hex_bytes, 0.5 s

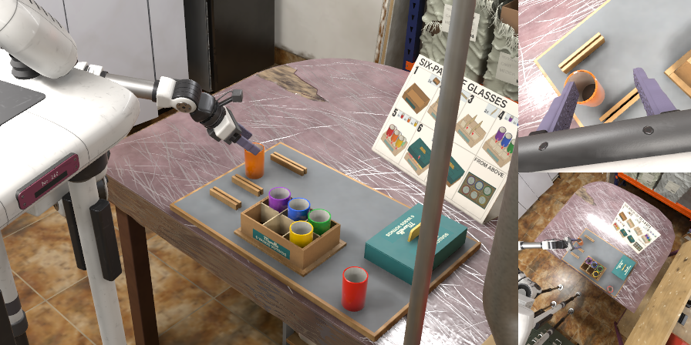R -32 1024 1624, 68 71 19, 27 -1 -96, 67. Base. Camera 1175, -1 57 82, 100 1 0

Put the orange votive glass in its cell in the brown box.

79365D8318307E87DB62E800800800
